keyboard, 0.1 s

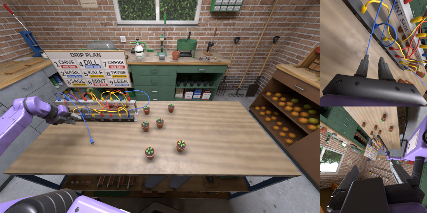R 422 48 72, -65 51 56, -37 44 -82, 94. L -500 484 417, 20 89 42, 76 -41 50, 30. Base. Head 15 42. Camera 609, 0 67 74, 100 0 0

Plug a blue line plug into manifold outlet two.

L> d13 f6 s11 k6 e1
